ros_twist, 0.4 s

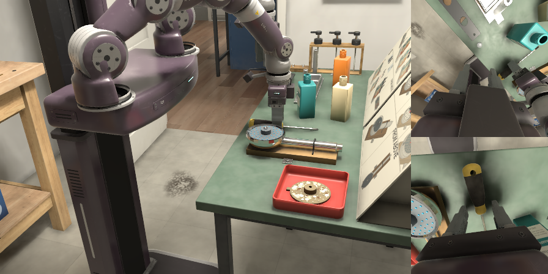R 359 209 30, 0 0 -100, -15 99 0, 55. L 279 360 167, 0 0 -100, 65 -76 0, 45. Base. Camera 618 -927 577, -36 82 -45, 93 37 -7

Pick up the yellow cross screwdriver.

right_twist: {linear: {x: 0.001, y: 0.001, z: -0.032}, angular: {x: 0.00, y: 0.00, z: 0.00}}
right_gripper: {position: 0.055}
left_twist: {linear: {x: 0.000, y: 0.000, z: 0.000}, angular: {x: 0.00, y: 0.00, z: 0.00}}
left_gripper: {position: 0.045}
cmd_vel: {linear: {x: 0.000, y: 0.000}, angular: {z: 0.000}}
